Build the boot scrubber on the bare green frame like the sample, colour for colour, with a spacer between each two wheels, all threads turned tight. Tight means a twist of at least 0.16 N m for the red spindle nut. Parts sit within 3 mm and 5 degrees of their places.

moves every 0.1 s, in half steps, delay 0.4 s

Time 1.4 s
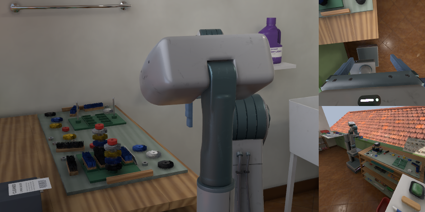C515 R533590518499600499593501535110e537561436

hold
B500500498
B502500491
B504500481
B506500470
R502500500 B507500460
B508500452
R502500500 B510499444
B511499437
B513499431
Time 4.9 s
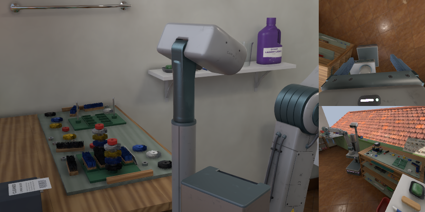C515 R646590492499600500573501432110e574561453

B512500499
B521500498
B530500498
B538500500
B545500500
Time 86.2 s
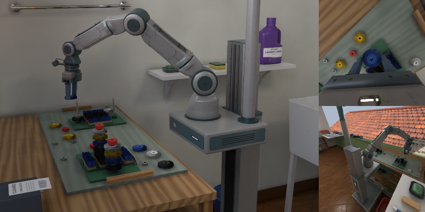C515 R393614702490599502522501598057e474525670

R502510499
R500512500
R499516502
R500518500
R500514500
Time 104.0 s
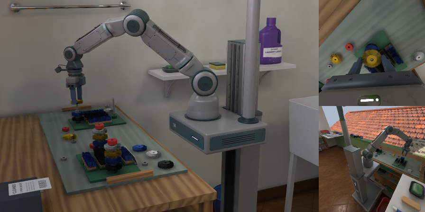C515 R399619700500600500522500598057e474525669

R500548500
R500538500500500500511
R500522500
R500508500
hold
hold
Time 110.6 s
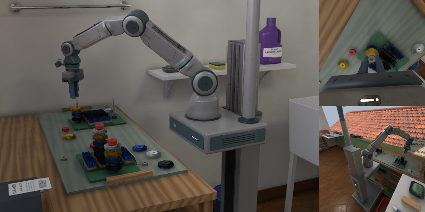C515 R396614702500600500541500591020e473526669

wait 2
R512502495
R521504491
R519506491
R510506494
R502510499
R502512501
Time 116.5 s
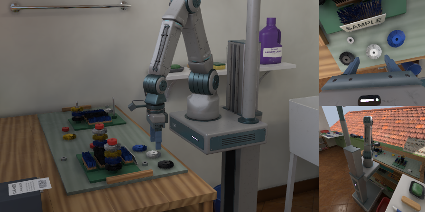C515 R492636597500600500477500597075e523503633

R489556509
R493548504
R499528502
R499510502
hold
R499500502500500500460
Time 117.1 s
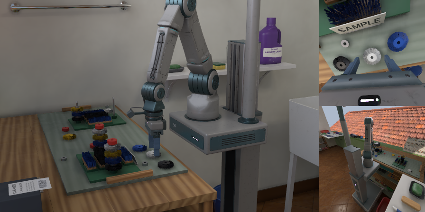C515 R491644598500600500477500597075e519506628

R500500500500500500460
R500500500500500500460
R500500500500500500490
R500500500500500500490
R500500500500500500490
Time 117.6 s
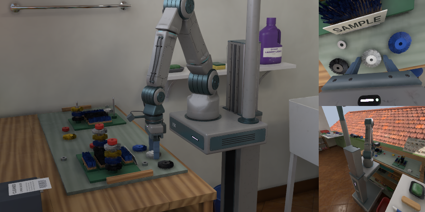C515 R491646598500600500477500597057e516508626

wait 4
R495472503
R489444509
R474420528500502500500
R456420548500504500500
R435430563500506500500
R426444573
R423458578502506501500
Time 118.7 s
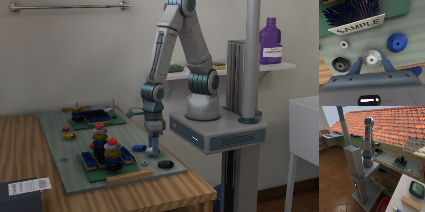C515 R490641599500600500477500597057e519505630

R422466580502506501500
R420472582502506501500
R417474583500506500500
R417478583500508500500
R417480583500508500500
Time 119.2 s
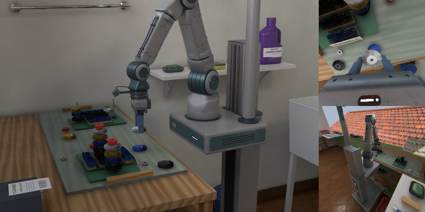C515 R475625614500600500481500598057e522499646

R417482583502506501500
R417482585502506501500
R419484584502506501500e457514505
R419486584500508500500
R417488583500508500500
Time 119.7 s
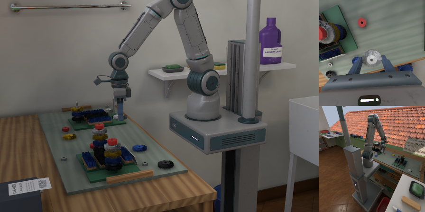C515 R455619635500600499487501599057e516499652

R417488585502508501500
R417488585502506501500
R419488584499506502500
R417490583499506502500
R417490583500506500500
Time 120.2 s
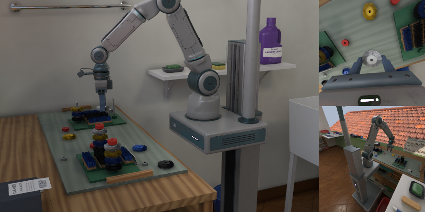C515 R434615656501600500493501600057e504503654

R418492581502506501500
R417494583502506501500
R419496584
R422500580500504500500
R435508563
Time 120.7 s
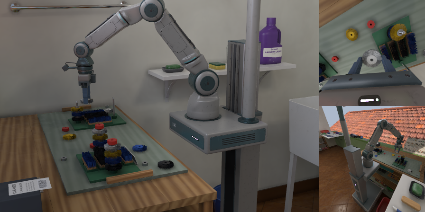C515 R414612677500600500498500600057e489512660

R454514546499502502500
R475514524
R489510509
R496508501
hold
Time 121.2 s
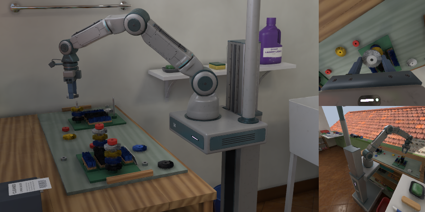C515 R394612697501600500502500600057e473526670

hold
hold
hold
hold
hold
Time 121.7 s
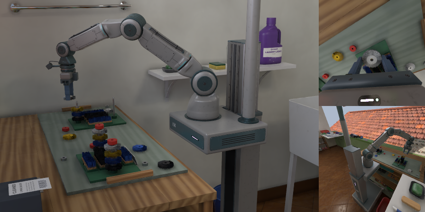C515 R391614700500600500502500600057e470530672

R518500501
R537502500
R544502499
R537502500
R520504501
R510506501
R502508501
R500512500
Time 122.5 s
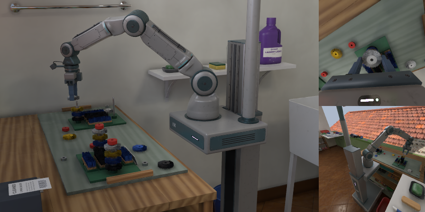C515 R397615700500600500502500600057e474525671

R500518500
R502520501
R502514501
hold
hold
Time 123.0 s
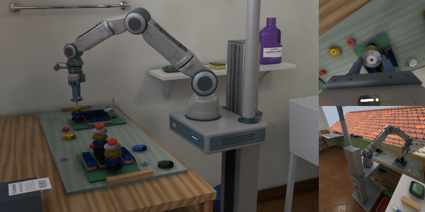C515 R399616700500600500502500600057e475524671

R499502496
hold
R502502499
R503502503
R501502504
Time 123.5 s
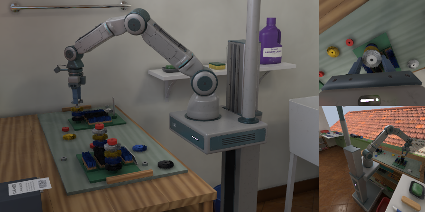C515 R400619700500600500502500600057e475525671

R497504503
R498504501
R501506498
R502510499
R502518501500500500511
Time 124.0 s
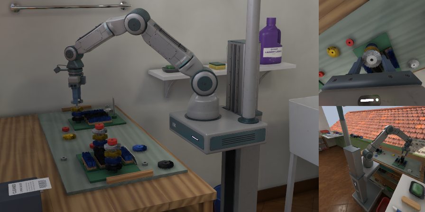C515 R400619700500600500502500600057e475524671

hold
R500506500
hold
hold
hold
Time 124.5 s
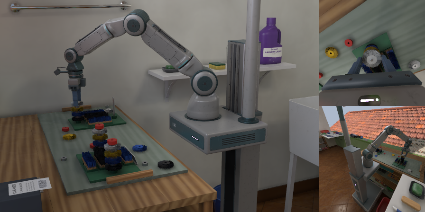C515 R400622700500600500502500600068e474525671

R500476500500498500500
R498454493500490500500
R486450467500468500500
R477468440500446500494
R469494423501434498500
R470516426501430498490
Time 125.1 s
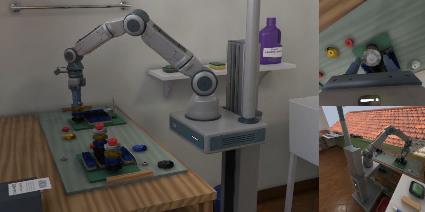C515 R399619700500600500501500600068e474525671

R473538432500430500500e478526482
R475550441500430500495
R482564454500430500500
R486574467500434500500
R494572484500450500500
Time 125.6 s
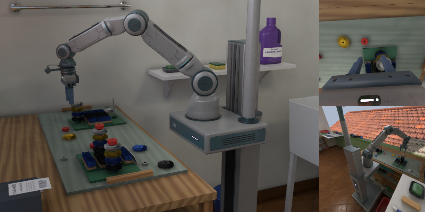C515 R393616685500600500454500589057e474525668

R498556493500470500500
R499534498500486500500
R499516498
R499506498
hold
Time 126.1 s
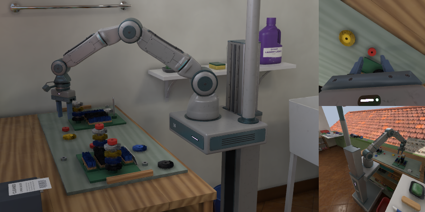C515 R389632676500600500415500553052e468533667

hold
hold
R500522500
R499544502
R499556502
R499546502
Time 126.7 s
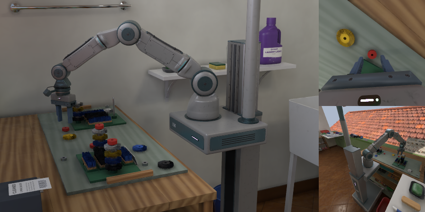C515 R389636676500600500413500550052e466536668

R502526499
hold
hold
R500498500500500500460
R499500502500500500460
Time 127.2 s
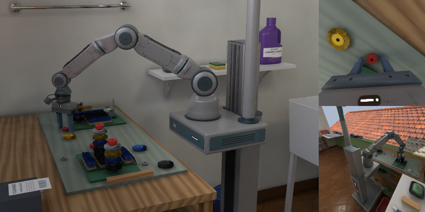C515 R389645676500600500414500550052e463540668

R498500501500500500460
R500500500500500500490
R500500500500500500490
R500500500500500500490
R500500500
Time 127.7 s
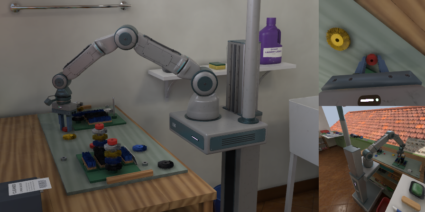C515 R389646676500600500414500550033e463540668

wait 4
R500476500500494500500
R499450502500486500500
R503422505500466500500
R507412512500448500500
R513410520500436500500
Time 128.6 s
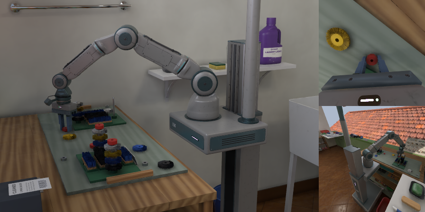C515 R389646676500600500413500550032e463540668

R519416530500432500500
R524426540501432498500
R529434552501432498500
R535444561501434498500
R538452564500438500500
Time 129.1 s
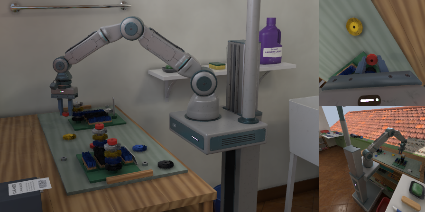C515 R391626679500600500401500514032e469531672

R533478555500454500500
R523500537500472500500
R512514518501488498500
R505512504
R503508497
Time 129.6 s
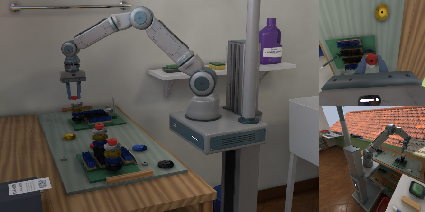C515 R399611693500600500409500459032e479521682

R501506498
hold
hold
hold
hold
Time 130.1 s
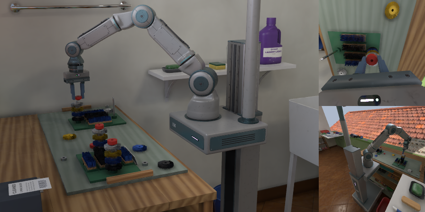C515 R402614696500600500413500451032e481520685

hold
R494500509
R489500518
R487504524
R488506522
R492506514
R496506507
R499508502
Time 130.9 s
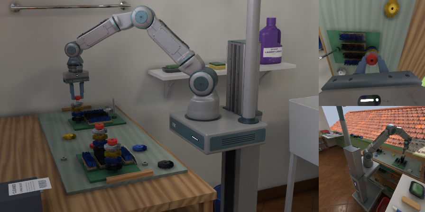C515 R401614697500600500413500451032e480521685

R501510498
R501512498
R500510500
R500506500
hold
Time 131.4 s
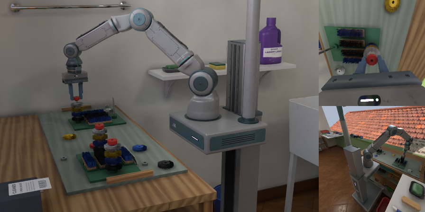C515 R399616701500600500413500451032e479524687

hold
R500504500500546500500
R500504500499592502500
R500504500499620502500
R500502500499622502500
R498502499500624500500e490500460
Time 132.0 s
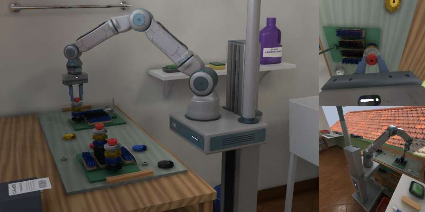C515 R399617700500600500413500451032e478524687

R498502499499624502500
R498502499501622502500
R498502499501622502500
R498502499501622502500
R498502501501622502500
